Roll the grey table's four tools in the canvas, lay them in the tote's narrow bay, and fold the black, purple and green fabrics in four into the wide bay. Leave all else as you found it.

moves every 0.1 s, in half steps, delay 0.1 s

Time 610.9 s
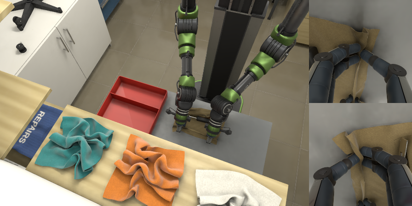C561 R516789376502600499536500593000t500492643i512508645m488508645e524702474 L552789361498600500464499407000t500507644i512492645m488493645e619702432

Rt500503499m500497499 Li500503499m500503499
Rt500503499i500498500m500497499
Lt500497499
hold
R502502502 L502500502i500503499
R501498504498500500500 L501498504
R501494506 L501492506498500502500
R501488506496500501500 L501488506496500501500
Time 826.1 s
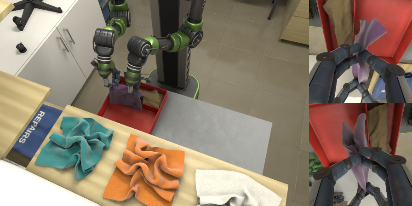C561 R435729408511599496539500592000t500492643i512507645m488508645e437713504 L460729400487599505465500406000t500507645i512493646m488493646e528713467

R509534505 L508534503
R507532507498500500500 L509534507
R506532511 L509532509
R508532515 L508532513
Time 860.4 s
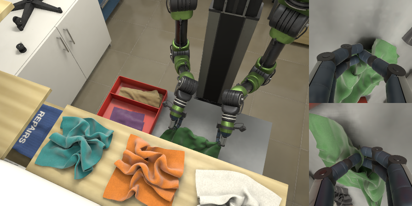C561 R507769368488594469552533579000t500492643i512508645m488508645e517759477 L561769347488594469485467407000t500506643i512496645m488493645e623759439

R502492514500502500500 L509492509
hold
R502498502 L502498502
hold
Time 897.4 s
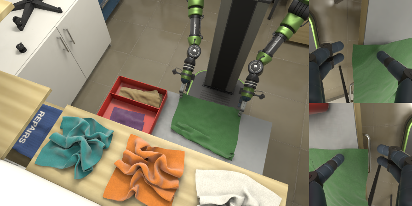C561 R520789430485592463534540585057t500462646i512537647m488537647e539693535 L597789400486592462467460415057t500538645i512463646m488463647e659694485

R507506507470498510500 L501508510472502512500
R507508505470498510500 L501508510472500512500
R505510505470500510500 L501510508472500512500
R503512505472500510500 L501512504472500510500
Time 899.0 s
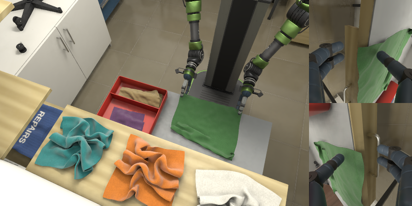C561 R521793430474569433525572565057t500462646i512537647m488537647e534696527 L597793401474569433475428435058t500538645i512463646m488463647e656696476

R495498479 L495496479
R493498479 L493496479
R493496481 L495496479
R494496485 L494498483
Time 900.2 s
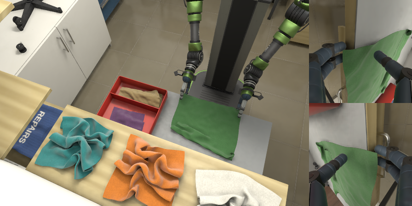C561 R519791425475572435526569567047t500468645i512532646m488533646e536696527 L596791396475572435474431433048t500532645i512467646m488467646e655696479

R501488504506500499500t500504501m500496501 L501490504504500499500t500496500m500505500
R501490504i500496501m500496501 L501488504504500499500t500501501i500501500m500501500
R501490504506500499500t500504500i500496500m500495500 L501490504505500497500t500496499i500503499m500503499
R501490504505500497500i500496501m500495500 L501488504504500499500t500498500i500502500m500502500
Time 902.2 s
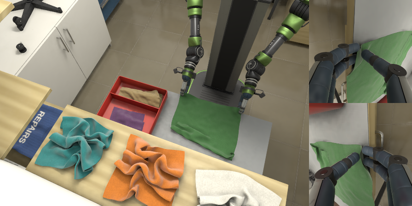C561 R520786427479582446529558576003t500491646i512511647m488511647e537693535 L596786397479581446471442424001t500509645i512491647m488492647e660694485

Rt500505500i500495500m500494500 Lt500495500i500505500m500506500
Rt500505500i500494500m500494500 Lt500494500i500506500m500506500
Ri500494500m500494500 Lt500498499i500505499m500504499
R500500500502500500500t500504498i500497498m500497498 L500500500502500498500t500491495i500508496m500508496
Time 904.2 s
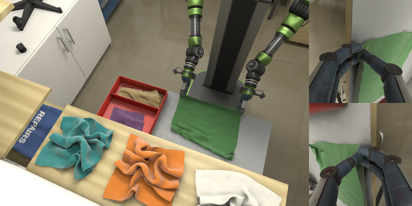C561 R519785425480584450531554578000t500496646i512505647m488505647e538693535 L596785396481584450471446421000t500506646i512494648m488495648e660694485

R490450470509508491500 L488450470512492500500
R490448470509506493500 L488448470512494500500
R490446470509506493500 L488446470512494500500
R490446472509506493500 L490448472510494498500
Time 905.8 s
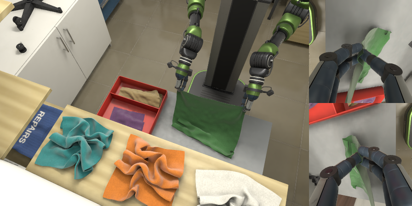C561 R514747410489595472547530583000t500496646i512505647m488505647e540696526 L590747381489595472479471407000t500506646i512495648m488495648e652696481

R497440492509502495500 L497440493508498497500
R497440493508502497500 L497440493508498497500
R499440496508502497500 L499440496508498497500t500488495
R500440498508500497500 L498440498508500497500
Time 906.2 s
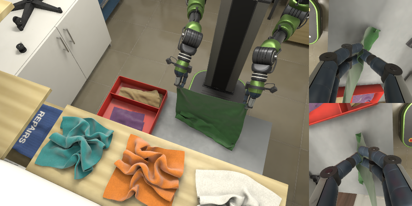C561 R513737409492597478549524584000t500496646i512505647m488505647e539697521 L589737380492597478479476405000t500506646i512495648m488495648e649697478

R502440502508500497500 L502440502508500497500
R501440506508500497500 L503440507507500497500
R503440508 L503440508507500497500
R503440508507500497500 L502440510507500497500
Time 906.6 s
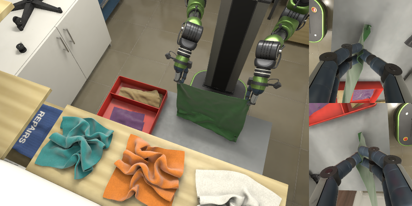C561 R513726409493598482549519585000t500496646i512505647m488505647e538697516 L589726379493598482479481404000t500506646i512495648m488495648e646697474

R503440508507500497500 L503438508506500499500
R503440508507500497500 L505440509506500499500
R503440508506500499500 L503440508507500497500
R504440511506500499500 L503440508507500497500
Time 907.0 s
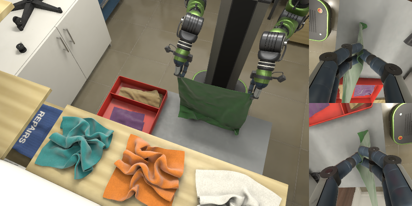C561 R514716410495599486550515585000t500496646i512505647m488505647e538698511 L589716381494599486479485403000t500506647i512495648m488495648e643698470

R505440509506500499500 L503440508507500497500
R505440509507500497500 L505440509507500497500
R503440508507500497500 L505440509507498497500
R503444508507500497500 L503444508507500497500
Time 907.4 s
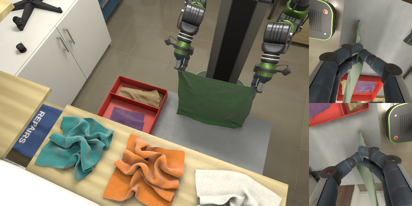C561 R514705411496599489550511586000t500496646i512505647m488505647e537698504 L590705382496599489479489403000t500506647i512495648m488495648e639698464

R503454508506500499500 L503454508506500499500
R503466507 L501466506
hold
hold
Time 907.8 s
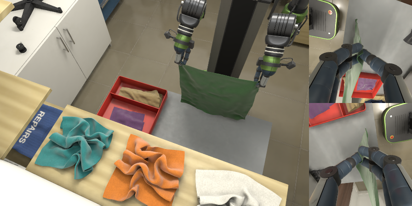C561 R515697412497600493550508586000t500496646i512505647m488505647e536698497 L590697383497600493479492403000t500506647i512495648m488495648e635698459

hold
R500498502 L502498502
hold
hold
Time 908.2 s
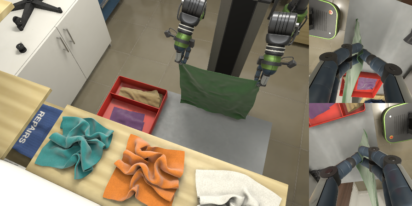C561 R515696413497600493550508586000t500496646i512505647m488505647e535698497 L590696383497600493479493403000t500506647i512495648m488495648e634698458

hold
hold
hold
hold
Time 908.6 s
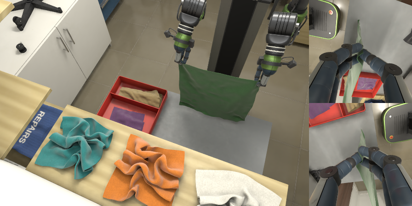C561 R515696412497600493550507586000t500496646i512505647m488505647e535698496 L590696383497600493479493403000t500506647i512495648m488495648e634698458

hold
hold
hold
hold
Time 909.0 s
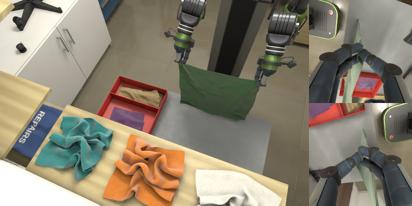C561 R515696412497600493550508586000t500496646i512505647m488505647e535698496 L590696383497600493479493403000t500506647i512495648m488495648e634698458

hold
hold
hold
hold
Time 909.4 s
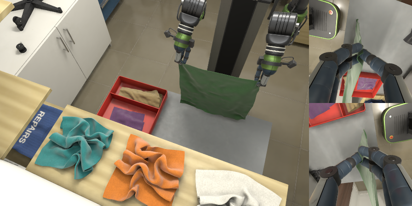C561 R515696412497600493550507586000t500496646i512505647m488505647e535698496 L590696383497600493479493403000t500506647i512495648m488495648e634698458

hold
hold
hold
hold
B503500500
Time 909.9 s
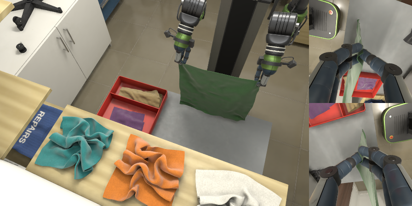C561 R515696412497600493550507586000t500496646i512505647m488505647e535698496 L590696383497600493479493403000t500506647i512495648m488495648e634698458

B512499500
B526498500
B537497500
R494506489502500498500 B543497500
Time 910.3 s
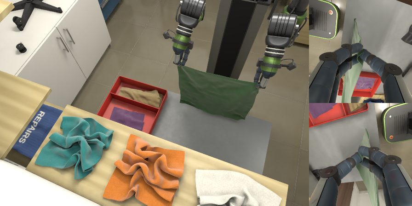C561 R512695408497600492550508586000t500496646i512505647m488505647e533698492 L588695379497600492479492403000t500506647i512495648m488495648e632698453

B542497500
R500500498 B534497500
B521498501
hold
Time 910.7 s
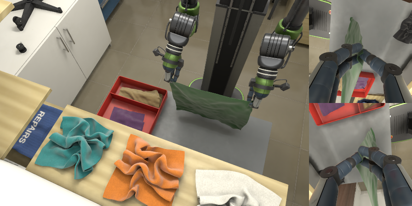C561 R503697389498600494550506586000t500496646i512505647m488505647e526698476 L579697360498600494479494402000t500506647i512495648m488495648e624698438

hold
hold
R500500500
hold
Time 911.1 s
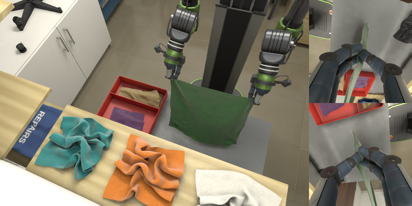C561 R505695393497600493550508586000t500496646i512505647m488505647e525698475 L581695364497600493479492403000t500506647i512495648m488495648e624698437

hold
hold
hold
hold
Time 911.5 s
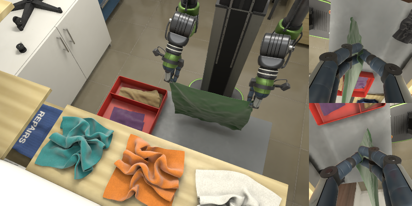C561 R504696390498600494550507586000t500496646i512505647m488505647e525698474 L580697360497600493479493402000t500506647i512495648m488495648e624698436

hold
hold
hold
hold
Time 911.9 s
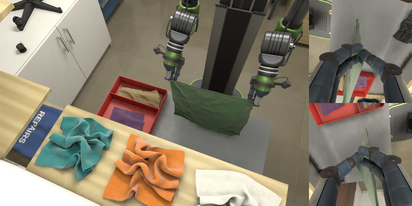C561 R505696391497600493550507586000t500496646i512505647m488505647e525698475 L580696362497600493479493403000t500506647i512495648m488495648e624698436

hold
hold
hold
hold
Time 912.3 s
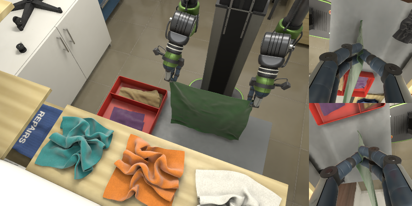C561 R504696390498600493550507586000t500496646i512505647m488505647e525698474 L580696361497600493479493402000t500506647i512495648m488495648e624698436

hold
hold
hold
hold
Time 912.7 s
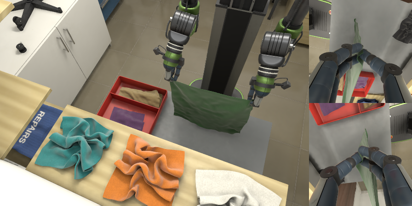C561 R504696391498600493550507586000t500496646i512505647m488505647e525698474 L580696362497600493479493402000t500506647i512495648m488495648e624698436

hold
hold
hold
hold
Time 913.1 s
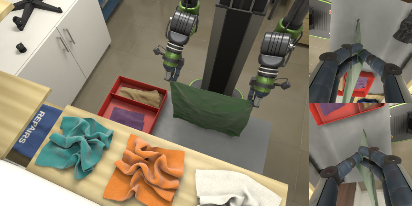C561 R504696391498600493550507586000t500496646i512505647m488505647e525698474 L580696362497600493479493402000t500506647i512495648m488495648e624698436

hold
hold
hold
hold
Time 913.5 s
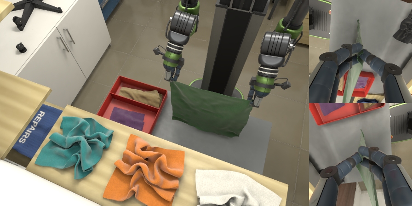C561 R504696391498600493550507586000t500496646i512505647m488505647e525698474 L580696362497600493479493402000t500506647i512495648m488495648e624698436

hold
hold
hold
hold
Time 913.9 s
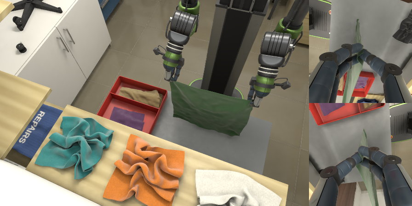C561 R504696391498600493550507586000t500496646i512505647m488505647e525698474 L580696362497600493479493402000t500506647i512495648m488495648e624698436

hold
hold
hold
hold
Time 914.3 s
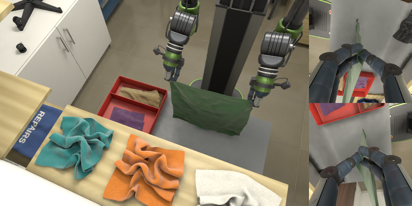C561 R504696391498600493550507586000t500496646i512505647m488505647e525698474 L580696362497600493479493402000t500506647i512495648m488495648e624698436

hold
hold
hold
hold
R507504507 L507504507
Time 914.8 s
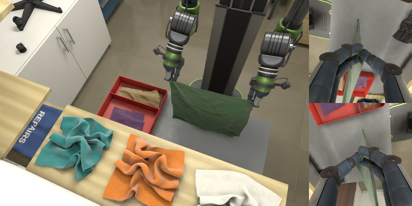C561 R504696391498600493550507586000t500496646i512505647m488505647e525698474 L580696362497600493479493402000t500506647i512495648m488495648e624698436

R512510512502500500500 L512510512502500500500
R516522513 L516520513
R515530508 L515528506502500498500
R507534497 L507534495500500500500
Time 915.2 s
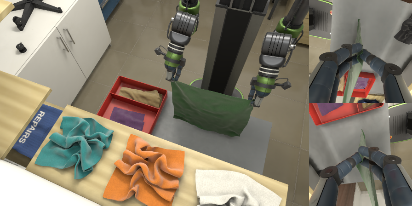C561 R506698392497600494550506586000t500496646i512505647m488505647e525698477 L582698363497600494479494402000t500506647i512495648m488495648e625698438

R498536486498500500500 L498536484496500501500
R492534475494500501500 L492534475493500503500
R488530470492500503500 L488530470492500503500
R488528470492500503500 L489528468492500503500
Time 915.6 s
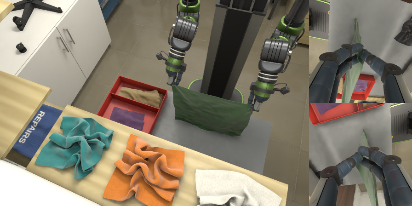C561 R506704390497600493550507586000t500496646i512505647m488505647e526698479 L582704360497600493479492403000t500506647i512495648m488495648e627698441

R488526470492500503500 L488526470492500503500
R488528470492500503500 L490526470492500503500
R488528470492500503500 L490528470492500503500
R488530470492500503500 L490530470493500503500
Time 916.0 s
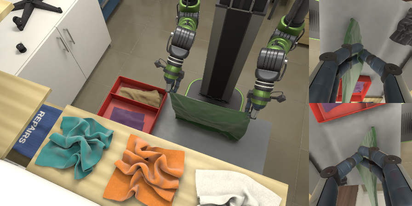C561 R504709384496599489550512586000t500496646i512505647m488505647e526698480 L580709354495599488479488403000t500506647i512495648m488495648e627698441

R490530472493500503500 L488530472493500503500
R490532472493500503500 L490532472493500503500
R490532472493500503500 L490532472493500503500
R490530472492500503500 L490532472493500503500
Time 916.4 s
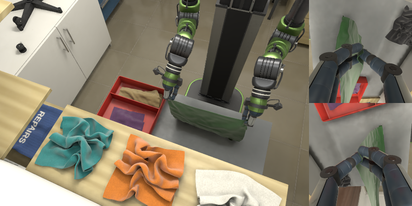C561 R502715378494599485549516585000t500496646i512505647m488505647e526698480 L577715349494599485479484404000t500506647i512495648m488495648e627698441

R490530472 L490530472494500501500
R490530472493500503500 L490530472494500501500
R490532470493500503500 L490530472492500503500
R490532472492500503500 L490530470
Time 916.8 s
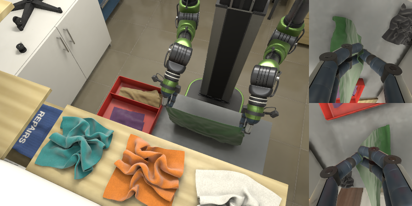C561 R500721373493598481549520585000t500496646i512505647m488505647e526698479 L575721343493598481480480404000t500506647i512495648m488495648e627698440

R490532472 L490530472493500503500
R490532472493500503500 L490530472493500503500
R488530472493500503500 L490532472493500503500
R488532472493500503500 L490532472493500503500
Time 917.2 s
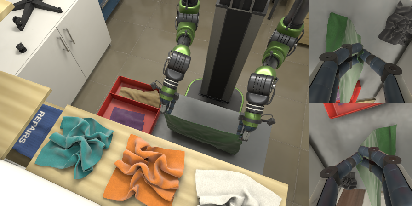C561 R498727367491597478549524584000t500496646i512505647m488505647e525698477 L573726338491597478480476405000t500506647i512495648m488495648e626698438

R490530472494500501500 L490532472494500501500
R490532472494500501500 L490532472494500501500
R490532474494500501500 L490532472494500501500
R490532474494500501500 L490532474493500503500
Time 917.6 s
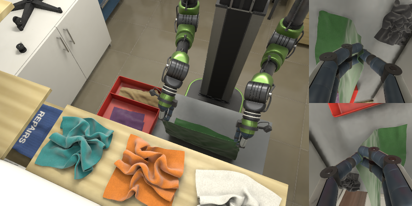C561 R495732362490596474549527583000t500496646i512505647m488505647e525698475 L571733332490596474480473406000t500506646i512495648m488495648e625698436

R490532472t500512495 L490532474
R490532472495500503500 L490532472496500501500
R490532472495500503500 L490530472496500501500
R490532472493500503500 L490532472494500501500
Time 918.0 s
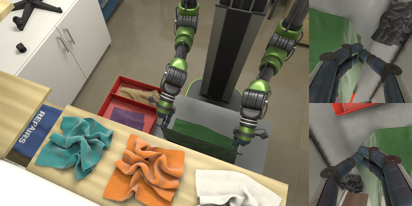C561 R493738356489595472548530582000t500496647i512505647m488505648e524697471 L569739327489595472481470407000t500506646i512495648m488495648e623697433

R490530474 L492530475493500503500
R493526479496500501500 L493524479
R494518485 L494518485
hold
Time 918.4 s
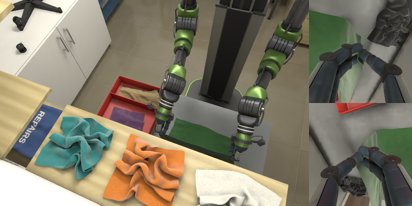C561 R491744351488594469548533582000t500496647i512505647m488505648e523697468 L567744322488594469481467408000t500506646i512495648m488495648e621697430

R500502498498500500500 L500504498
hold
hold
hold
